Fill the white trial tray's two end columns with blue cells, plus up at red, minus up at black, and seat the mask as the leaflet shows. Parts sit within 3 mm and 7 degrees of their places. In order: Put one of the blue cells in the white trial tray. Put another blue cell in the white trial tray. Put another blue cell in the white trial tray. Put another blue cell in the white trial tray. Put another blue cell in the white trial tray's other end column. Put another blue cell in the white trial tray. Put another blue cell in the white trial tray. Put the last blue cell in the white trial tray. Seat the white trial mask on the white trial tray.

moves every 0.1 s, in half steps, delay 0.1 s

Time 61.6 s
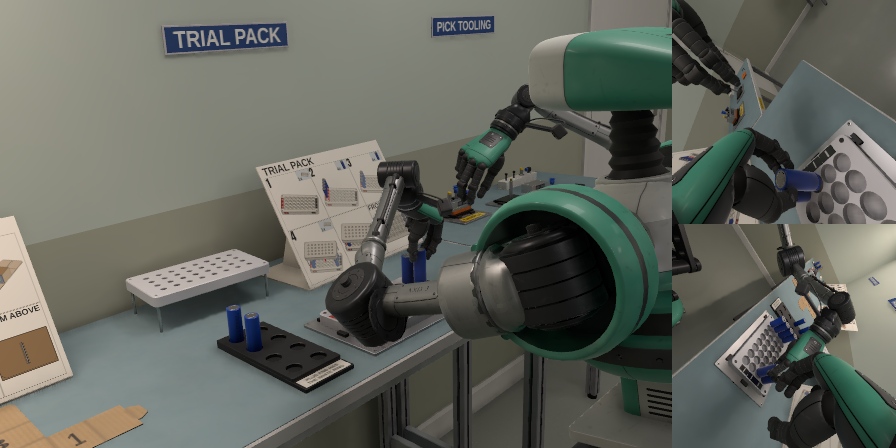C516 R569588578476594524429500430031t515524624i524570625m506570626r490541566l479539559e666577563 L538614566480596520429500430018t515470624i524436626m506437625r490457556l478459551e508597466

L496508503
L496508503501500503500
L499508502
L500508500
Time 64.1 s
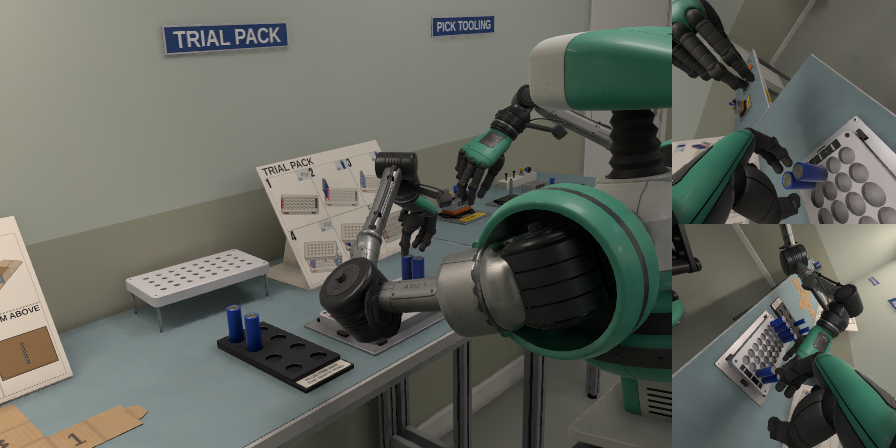C516 R569588579476594523429500430031t515524624i524570625m506570626r490541566l479539559e666577563 L531606562477595519435500424032t514477624i524430626m506429625r490459561l479461556e503594462

L400506427499488502500r500502503
L400510427499488502500r500501503l500500502
L400512427502488501500l500500502
L402510428501490503500r500499501
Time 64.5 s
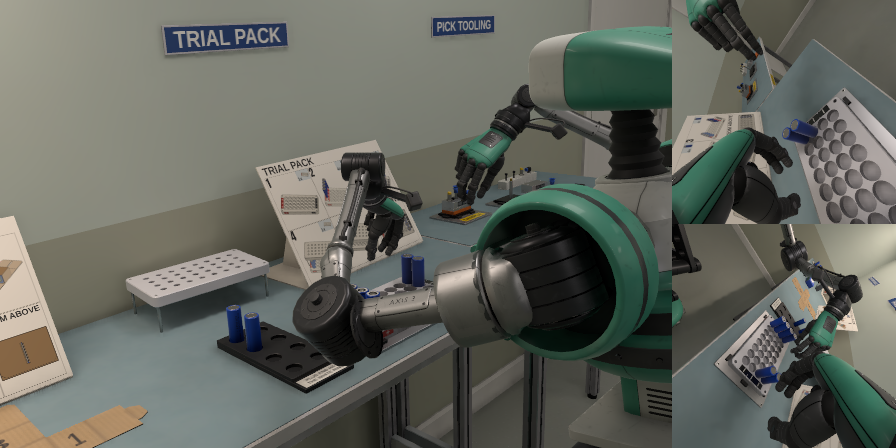C516 R569588578476594523429500430031t515524624i524570625m506570626r490541566l479539559e666577563 L512606548474595518441500419032t514477624i524430626m506429625r490461564l479461558e494597446

L400510427499490502500r500499501e472500415
L400510427499488502500r500499501
L400510427501488503500
L402512428501488503500
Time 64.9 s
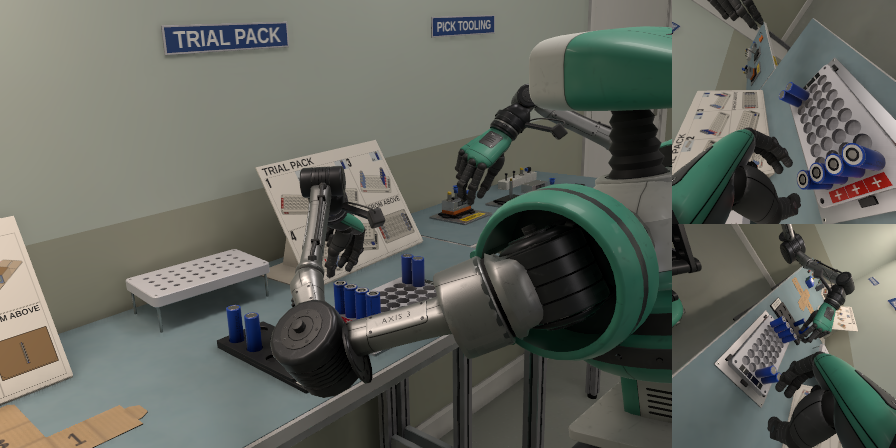C516 R569588578476594523429500430031t515524624i524570625m506570626r490541566l479539559e666577563 L492609533472595517448500415032t514477624i524430626m506429625r490460565l478461559e490597429

L403510426501488503500
L402510428500488500500
L406508430500490500500
L410508435501490503500
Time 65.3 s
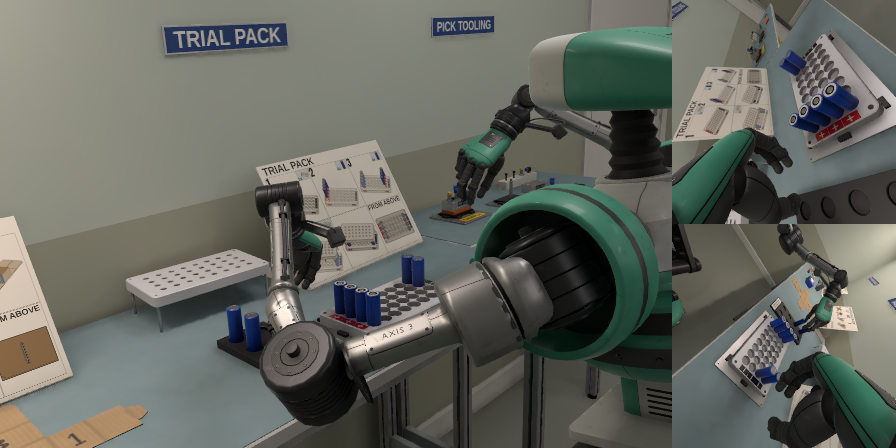C516 R569588578476594523429500430031t515524624i524570625m506570626r490541566l479539559e666577563 L472610519470594516455500411032t514477624i524430626m506429625r490460566l478461559e489597415

L429508447501492503500
L450506462499494502500
L475502482500496500500
L489498494
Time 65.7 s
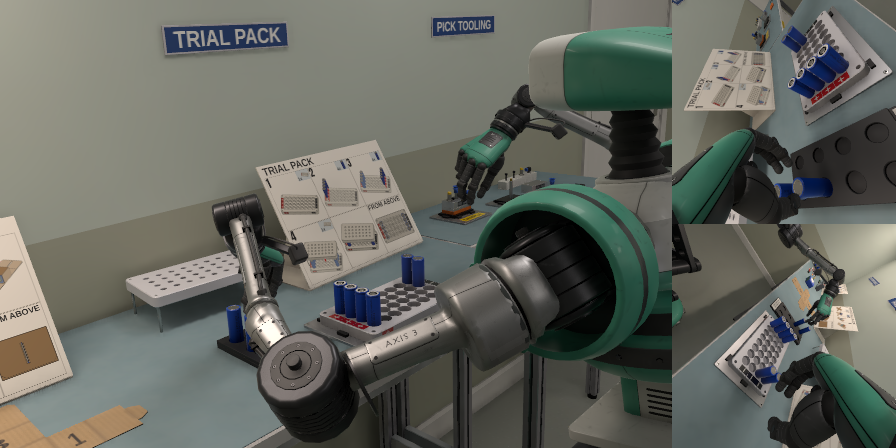C516 R569588578476594524429500430031t515524624i524570625m506570626r490541566l479539559e666577563 L459612509468594514459500409032t514477624i524430626m506429625r490460566l478461559e489595408

hold
L501500498
hold
L502510501
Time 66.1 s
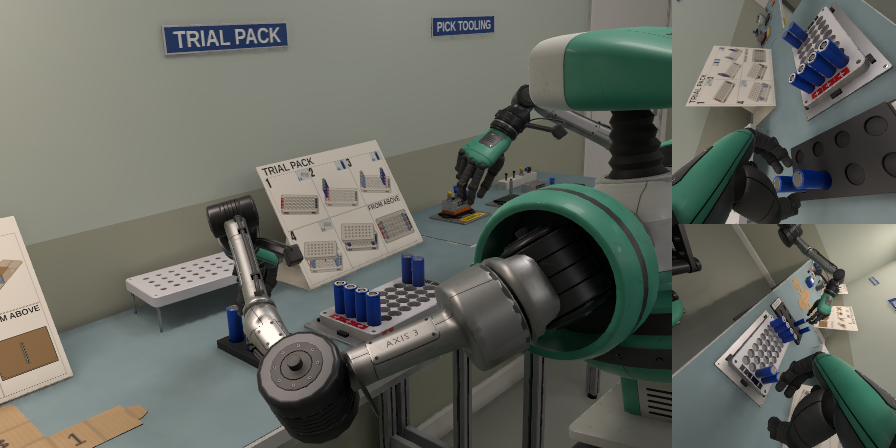C516 R569588578476594524429500430031t515524624i524570625m506570626r490541566l479539559e666577563 L459612508468594514460500408032t514477624i524430626m506429625r490460566l478461559e490595408

L500526504499500502500
L499542506t501494500i500506500m501506500
L498546504t501489500m501511500
L499534502t500495500i500506500m500505500
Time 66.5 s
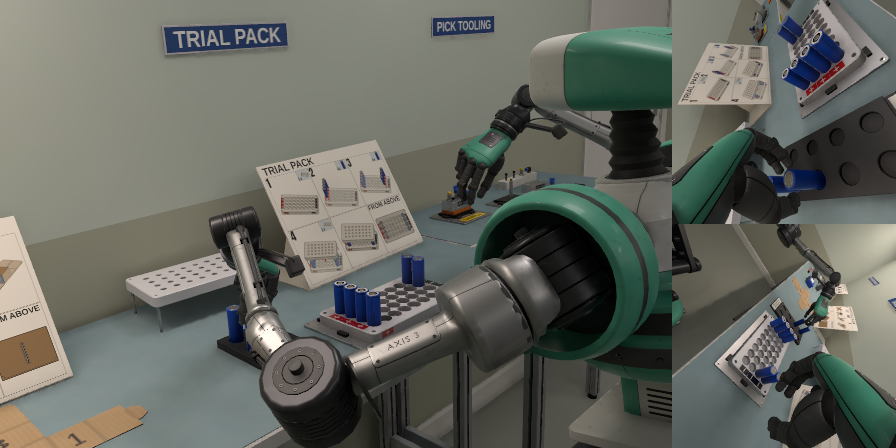C516 R569588578476594524429500430031t515524624i524570625m506570626r490541566l479539559e666577563 L459619509467593514460500408023t515472625i524434626m507435626r490460566l478461559e490598408

L501518498t500501500i500506500
Lt501493498i499505499m500504498
Lt502485495i499507497m500507497r500500497l501499498
L500488500t502484496
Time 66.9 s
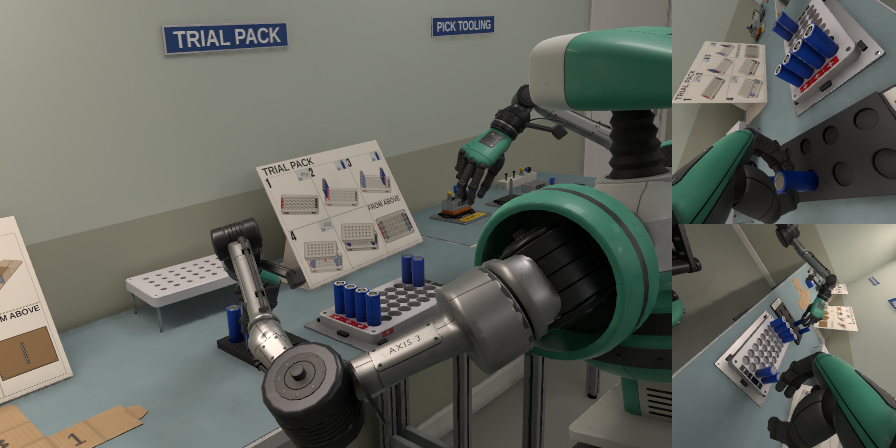C516 R569588578476594524429500430031t515524624i524570625m506570626r490541566l479539559e666577563 L459621509467593514460500409020t515471624i524436626m507436625r490460565l479461559e491598407

L500464500i499507498m499507498r500500497l501499497
L508434506r500500497
L524410515500504500500l500500498e486470527
L550410529500506500500t501485496i498508498r500500497l500500498
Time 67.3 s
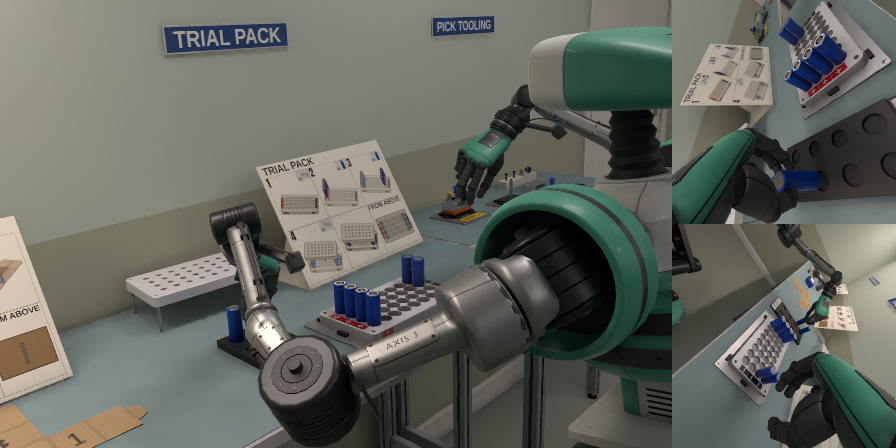C516 R569588578476594524429500430031t515524624i524570625m506570626r490541566l479539559e666577563 L460610510467593514459500409019t515470624i524436626m506437626r490460561l479460555e489595410

L576428545498510499500t501483495i498509497m500508497l500500498
L595454557499512497500t502481494i498510497m500509496r500499497l500499498
L602472563499514497500t502480494i499511497m500510496l500499498
L606484565499514497500r499499498l500499498
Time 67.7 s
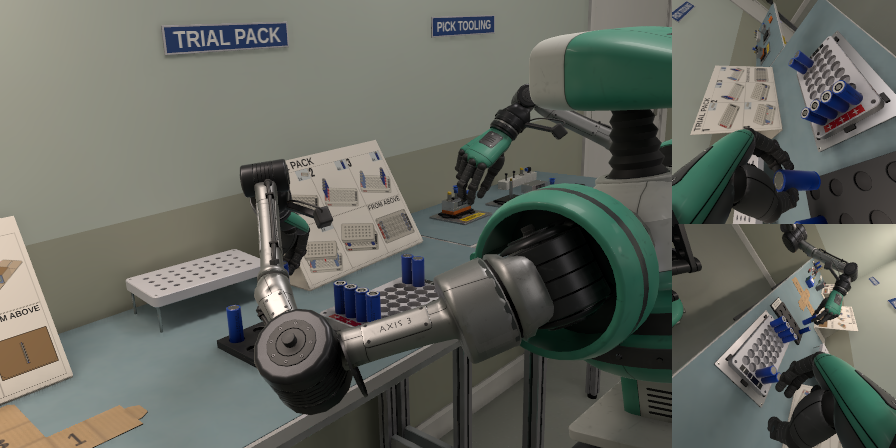C516 R569588578476594524429500430031t515524624i524570625m506570626r490541566l479539559e666577563 L477600521469594516452499412019t515470624i523436626m506437625r490459558l479459553e488593421

L607490563499514497500r499499498
L607492563501514498500
L607494563501514498500
L607494563500514500500
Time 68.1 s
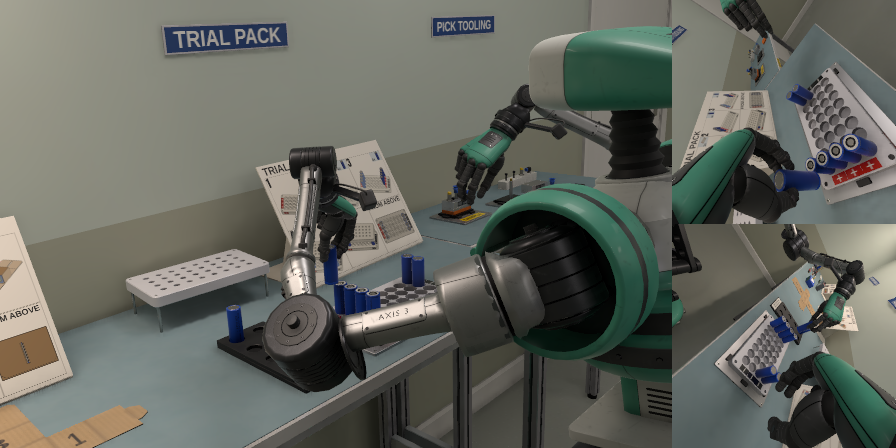C516 R569588578476594524429500430031t515524624i524570625m506570626r490541566l479539559e666577563 L499598534472594518444500417018t515470624i524436626m506437625r490458556l478459551e490594435

L607494563498514499500
L607496563499514497500
L607496563499514497500
L605502562501514498500
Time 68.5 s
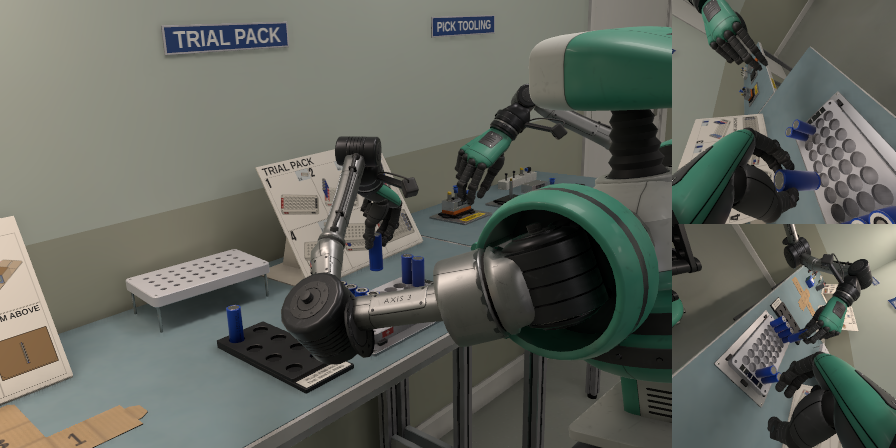C516 R569588578476594524429500430031t515524624i524570625m506570626r490541566l479539559e666577563 L520598547475595519436499423018t515470624i524436626m506437625r490458556l478459551e495593451

L605514562501514498500
L595536557501512498500r500499499e539504555
L579558548501510498500
L553570532501508498500
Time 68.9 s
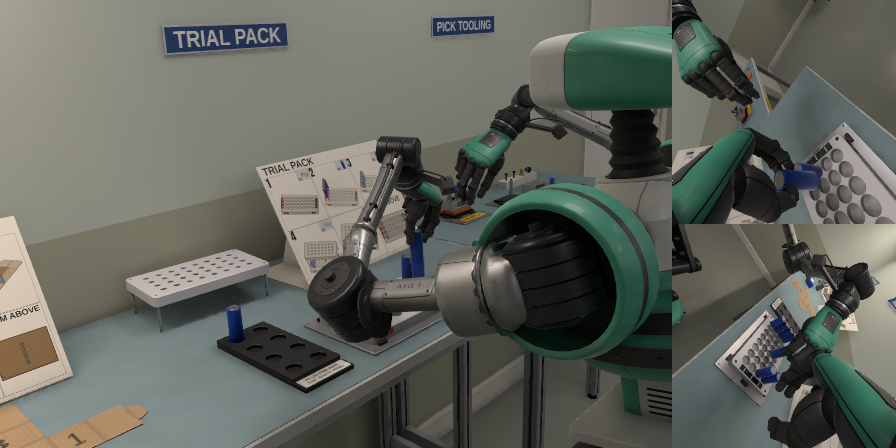C516 R569588579476594524429500430031t515524624i524570625m506570626r490541566l479539559e666577563 L539604558477595521430499429018t515470624i524436626m506437625r490458556l478459551e503593463

L530566516
L509544505
L500520500
hold
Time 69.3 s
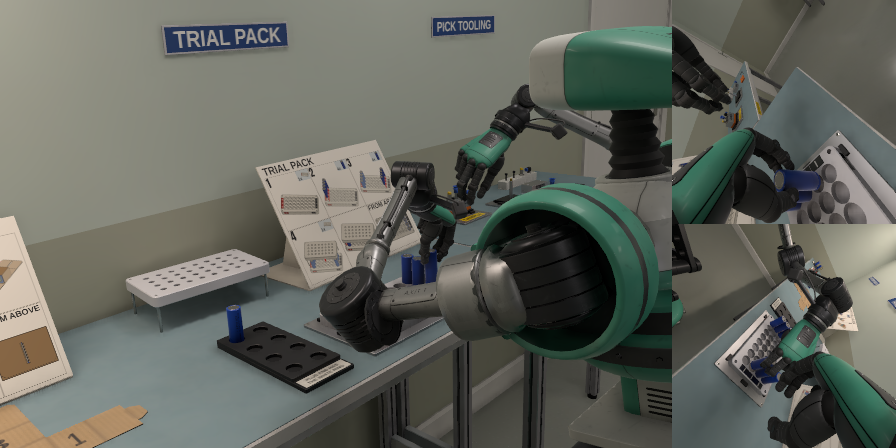C516 R569588578476594524429500430031t515524624i524570625m506570626r490541566l479539559e666577563 L543614561479595522428500430018t515470624i524436626m506437625r490458556l478459551e506598463

L501500498
hold
hold
L500502500501500503500
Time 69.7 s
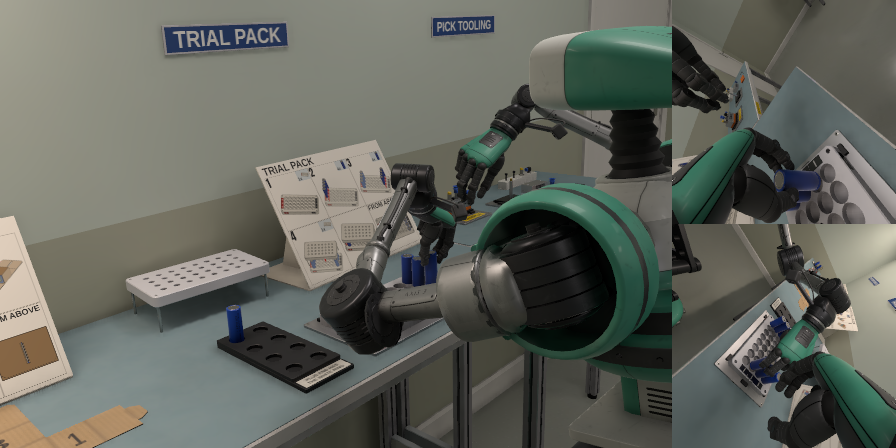C516 R569588578476594524429500430031t515524624i524570625m506570626r490541566l479539559e666577563 L543614561479595522428500430018t515470624i524436626m506437625r490458556l478459551e506598463

L499504502503500504500
L499506502502500505500
L497508501502500505500
L499508502503500504500
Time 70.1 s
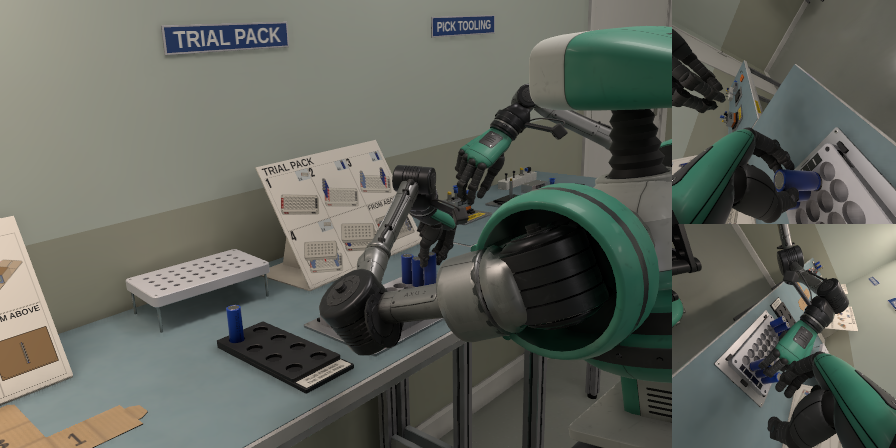C516 R569588578476594524429500430031t515524624i524570625m506570626r490541566l479539559e666577563 L543615561475594523428498430018t515470624i524436626m506437625r490458556l478459551e506598463

L500510500
L500510500
L500510500
L500510500
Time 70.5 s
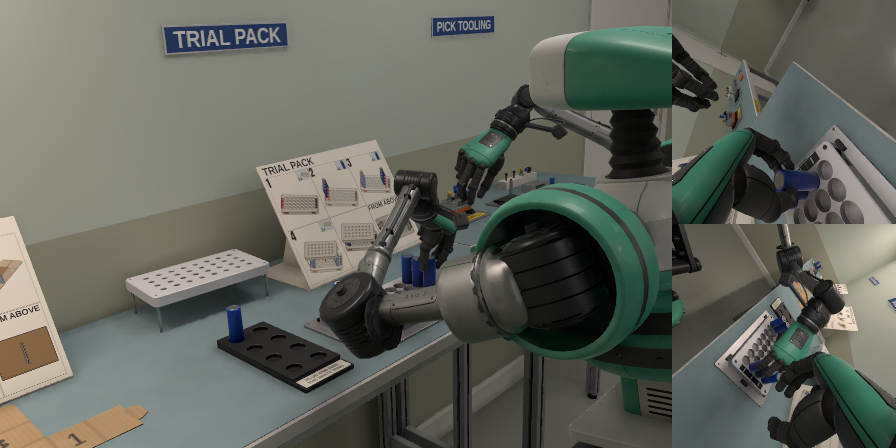C516 R569588578476594524429500430031t515524624i524570625m506570626r490541566l479539559e666577563 L543618561475594524428499430018t515470624i524436626m506437625r490458556l478459551e506599462

L501510498
hold
hold
hold
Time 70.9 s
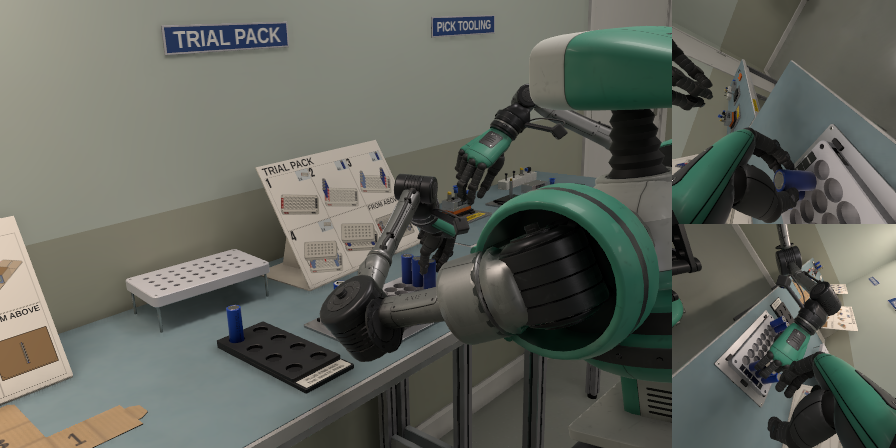C516 R569588578476594524429500430031t515524624i524570625m506570626r490541566l479539559e666577563 L543619561475594524428499430018t515470624i524436626m506437625r490458556l478459551e506600462

L500500500500498500500t501490497i499506498m500505498
L500500500500496500500t499500500i500501500m500501500
L500498500500494500500t500501500i500499500m500499500
L500498500500494500500t500501500i500498500m500498500
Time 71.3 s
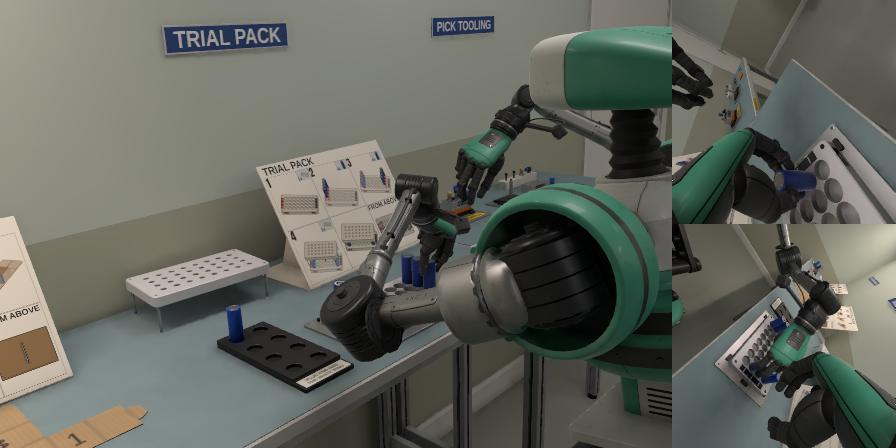C516 R569588578476594524429500430031t515524624i524570625m506570626r490541566l479539559e666577563 L543619561475594523430499429021t515472625i524436626m506436626r490458556l478459551e506600462

L500498500500494500500t500501500i500497500m500498500
L501496498500494500500t500502500i500497500m500497500
L503478499t500505500i500495500m500495500r500500503l500501502
L498456499t500504500r500501503l500502505
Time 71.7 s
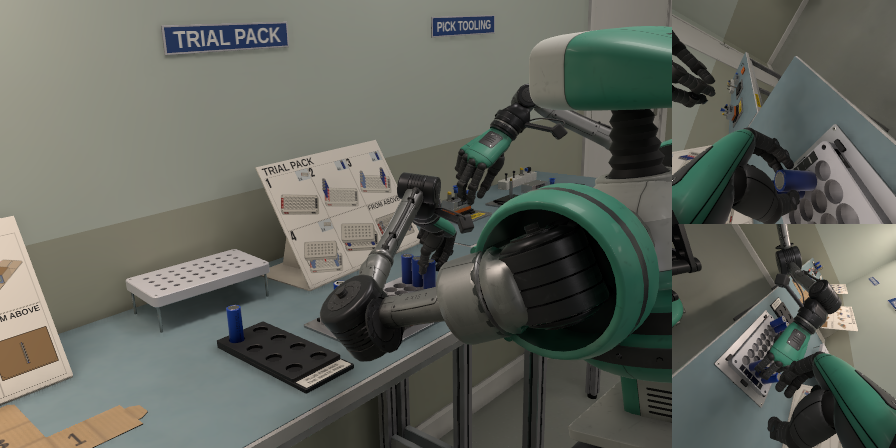C516 R569588578476594524429500430031t515524624i524570625m506570626r490541566l479539559e666577563 L543617561474594522433499426028t515474625i524431626m506432626r490458556l478459552e506599462

L483432493500498500500r500502507l500501504
L462426482500496500500i499500500r500500504
L434450467500494500500r500500504l501500502
L408486456500492500500r500500502
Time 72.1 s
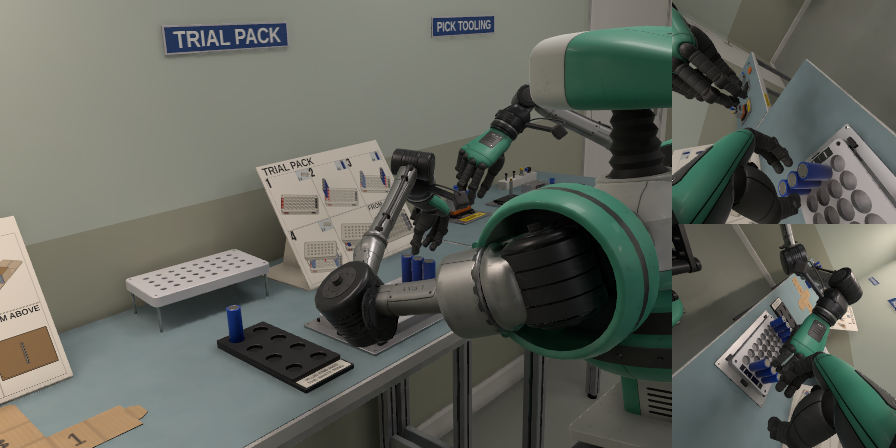C516 R569588579476594523429500430031t515524624i524570625m506570626r490541566l479539559e666577563 L536605558473594522435499424032t515477625i524429626m506429626r490459562l478460556e502594461

L393508450500490500500r500500502l500500502
L390510451502488501500r500500502l500500502
L395508451501488503500e464502431
Re503494499 L395508451499490502500r500501501e469498434
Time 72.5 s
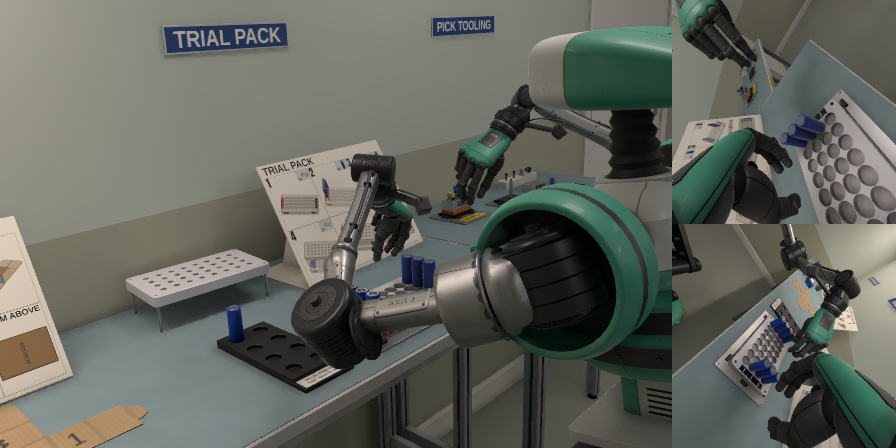C516 R569588578476594523429500430031t515524624i524570625m506570626r490541566l479539559e666577563 L515607548471593521441499420032t515477625i523430626m506429626r490459565l478460559e495596447

L395508451500490500500r500501501l501501501e475498435
L392508452500490500500
L393510450501488503500
L395510451499488502500
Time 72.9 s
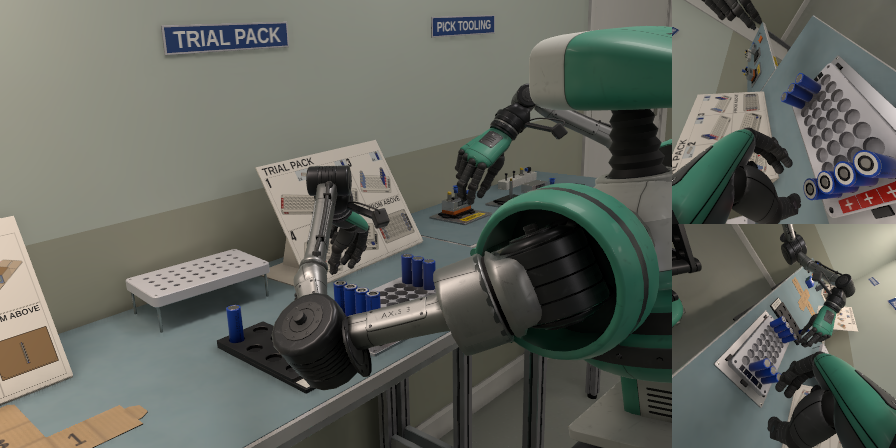C516 R569588578476594523429500430031t515524624i524570625m506570626r490541566l479539559e666576563 L493608538469593519446499416032t515477625i523430626m506429626r490460566l479461560e491596434

L395510451500490500500
L392508452500490500500
L392508452502490501500
L395508451501488503500
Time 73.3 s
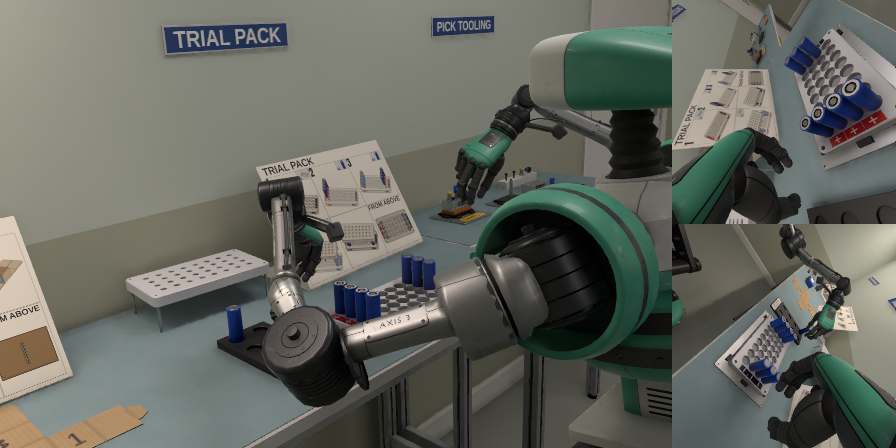C516 R569588578476594523429500430031t515524624i524570625m506570626r490541566l479539559e666576563 L472610529468593517453500412032t515477625i523430626m506429626r490460566l479461560e489596425

L398508453501490503500
L405508457500490500500
L426506465500492500500
L448504475
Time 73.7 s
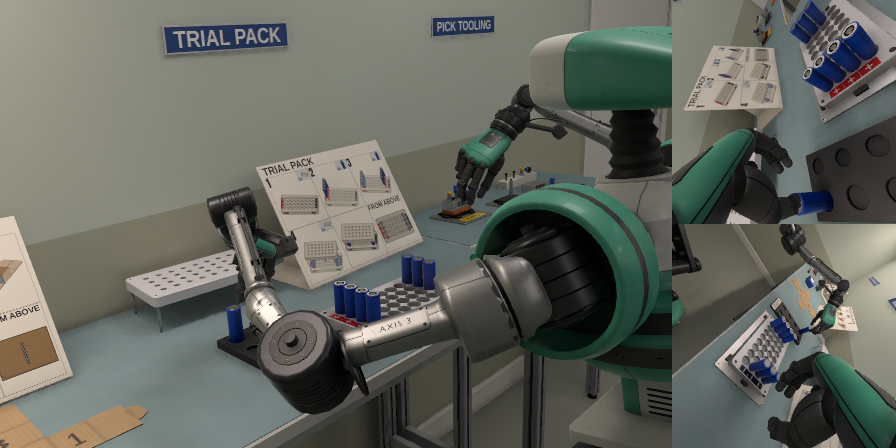C516 R569588578476594524429500430031t515524624i524570625m506570626r490541566l479539559e666576563 L453612520467593515459500409032t515477625i523430626m506429626r490460566l479461560e488594421

L473500488501498503500
hold
hold
hold
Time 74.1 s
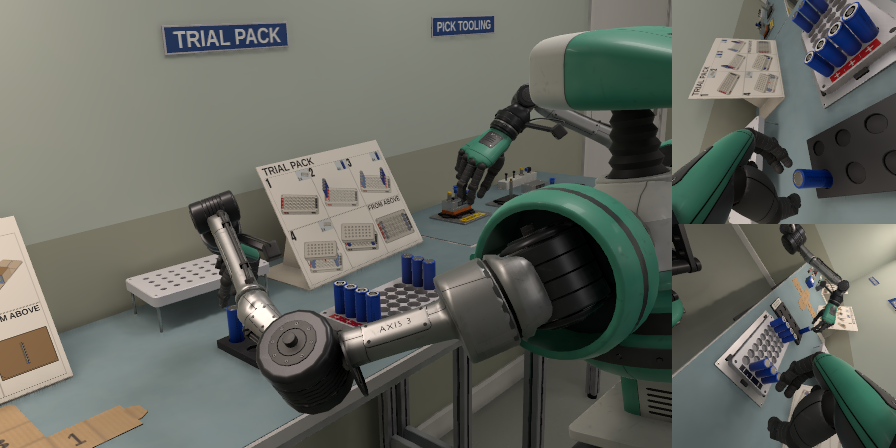C516 R569588578476594524429500430031t515524624i524570625m506570626r490541566l479539559e666576563 L449612518465593515459500409032t515477625i523430626m506429626r490460566l479461560e488594420

L502518501500498500500
L501536503t500496500i500505500m500504500
L501546503t500494500i500507500m500506500
L501540503t500494500i500507500m500506500
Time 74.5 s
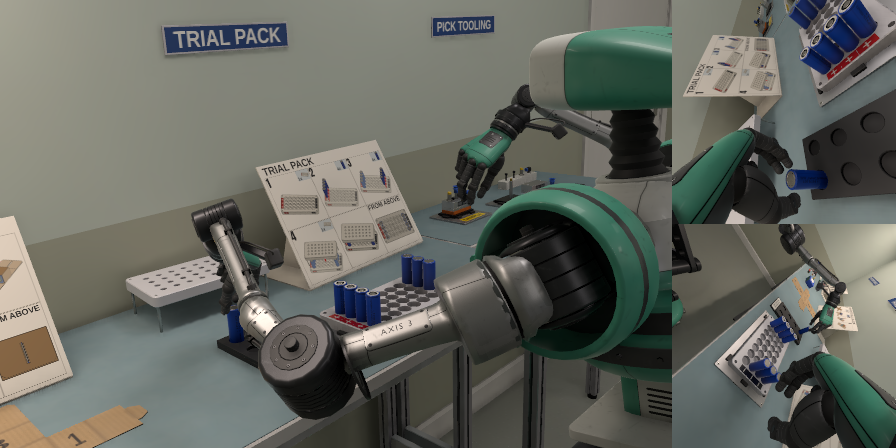C516 R569588578476594524429500430031t515524624i524570625m506570626r490541566l479539559e666576563 L449618519465593515460500408026t515474625i523434626m506433626r490460566l479461560e489596420

L500526500t500495500i500507500m500506500
Lt500499499i500503499m500502499
Lt501491497i499505498m500504498r500500499l500500499
L498498499t502483495i499508497m500507497r500500497l500500497
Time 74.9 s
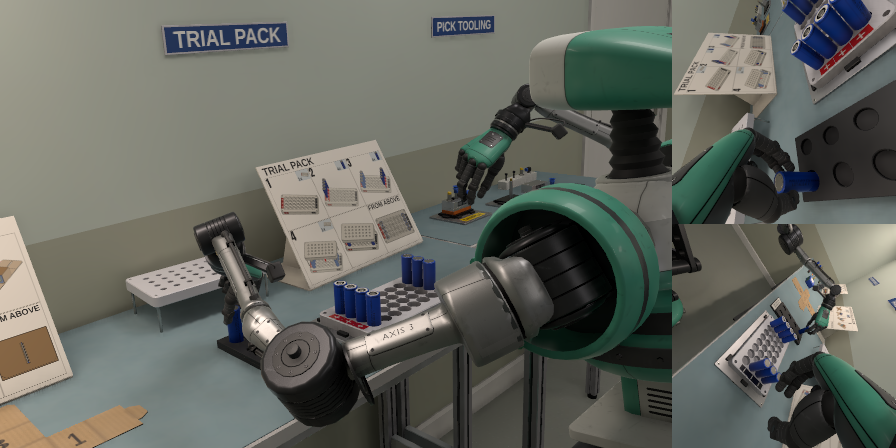C516 R569588578476594524429500430031t515524624i524570625m506570626r490541566l479539559e666576563 L450621519465593515460500408021t514472624i524437626m506436625r490460566l479461559e489597419

L500480500t503479493i499510496m500509496l501500497e495486502
L500454500r500500497
L502422501500500500500t502480494i498511497m499509496r500500497l501499497
L508402502
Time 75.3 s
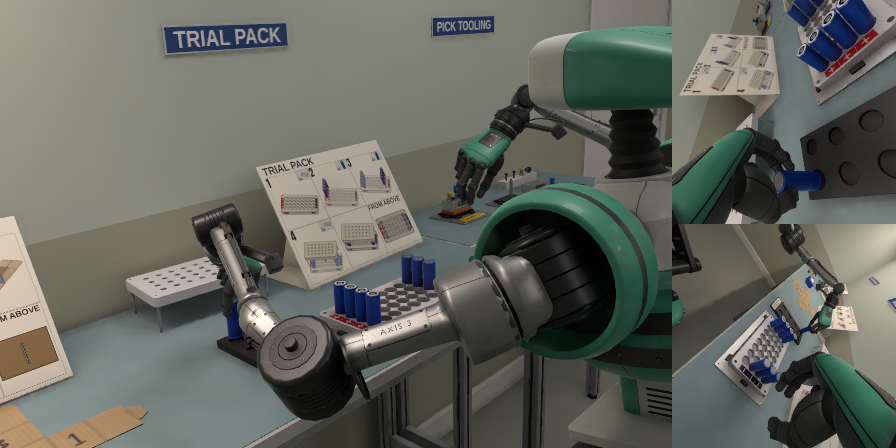C516 R569588578476594524429500430031t515524624i524570625m506570626r490541566l479539559e666576563 L449613519465593515460500408019t515470624i524437625m506436625r490460562l479461556e488594420

L519388508500502500500r500500497l500500498
L532394512500504500500r500500497l500500498
L563428522498508499500
L591464532498510499500
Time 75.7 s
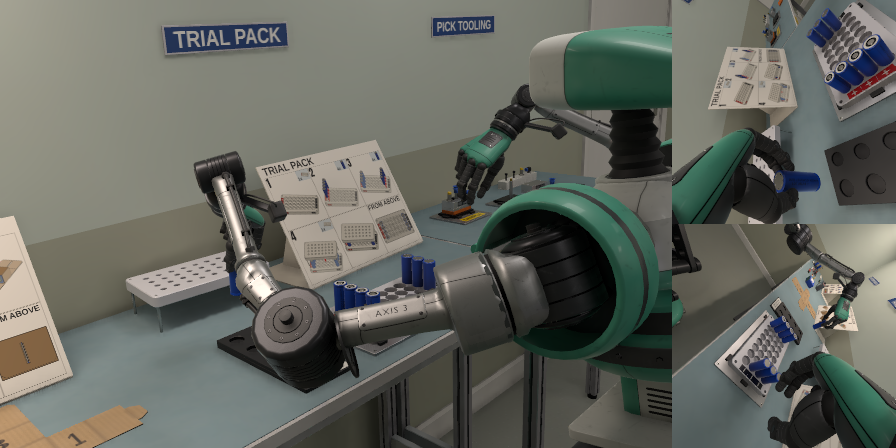C516 R569588578476594524429500430031t515524624i524570625m506570626r490541566l479539559e666576563 L456594521466593516458500409018t515470624i524437626m506436625r490460559l479460553e487587426

L608488539499512497500i498511496r500499498l500499499
L610494540499512497500
L610496540499512497500e504502527
L610496540498512499500r499499499l500499499
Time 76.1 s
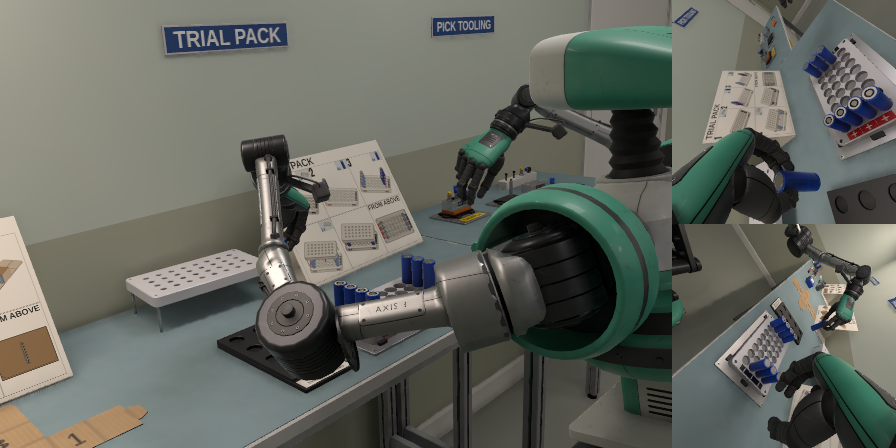C516 R569588578476594524429500430031t515524624i524570625m506570626r490541566l479539559e666576563 L478592529468593517451499413018t515470624i524437626m506437625r490459557l478459552e488588431

L610494540501512498500
L610496540499512497500
L610494540499514497500r500498499
L610494540499514497500
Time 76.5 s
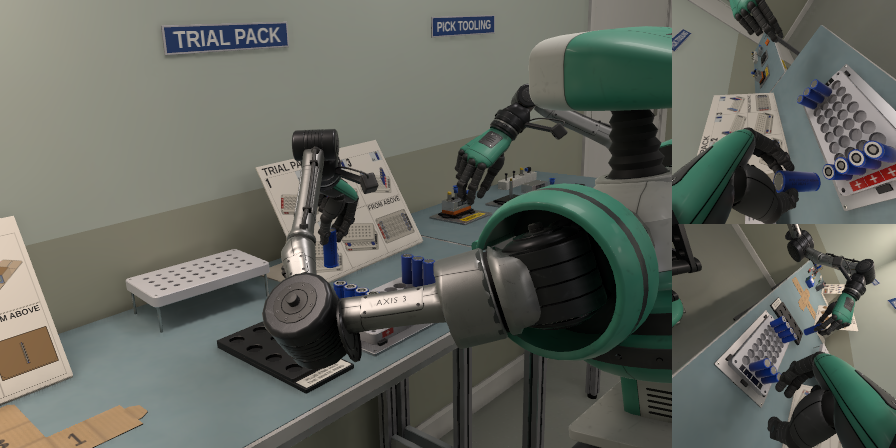C516 R569588578476594524429500430031t515524624i524570625m506570626r490541566l479539559e666576563 L500592538471594519443499418018t515470624i524437626m506437625r490458556l478459551e490589440

L610496540501512498500
L610496540501512498500
L608494539500512500500
L608494539498512499500
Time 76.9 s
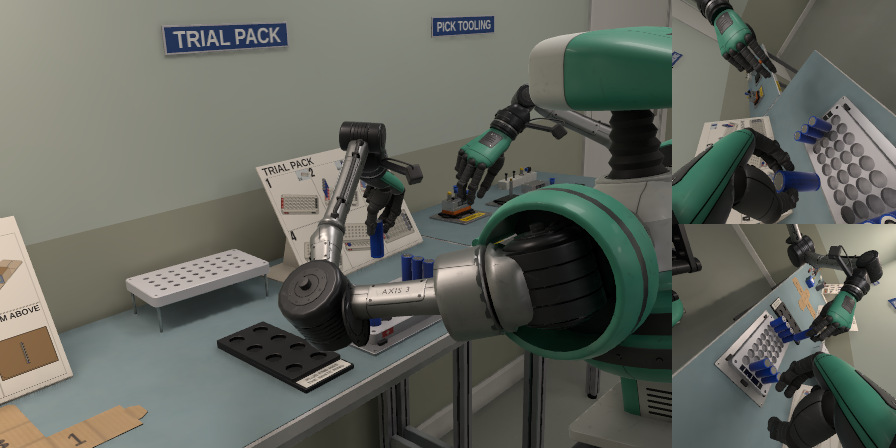C516 R569588578476594524429500430031t515524624i524570625m506570626r490541566l479539559e666576563 L522591546473594522436500423018t515470624i524437626m506437625r490457556l478459551e494588452

L610496540499512497500
L607500538499512497500
L591528532501510498500
L568560525501508498500
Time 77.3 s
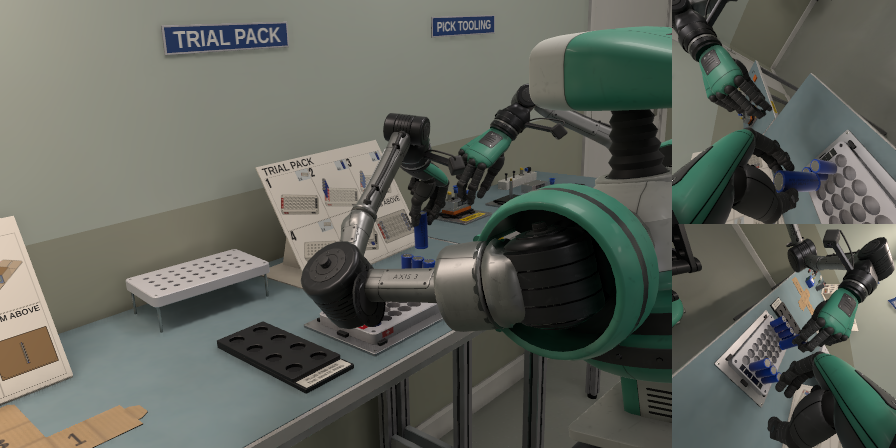C516 R569588579476594524429500430031t515524624i524570625m506570626r490541566l479539559e666576563 L544594554476594523430500428018t515470624i524437626m506437625r490457556l478459551e502587463

L540588514501506498500
L518594505e502544483
L504582500
L503558499
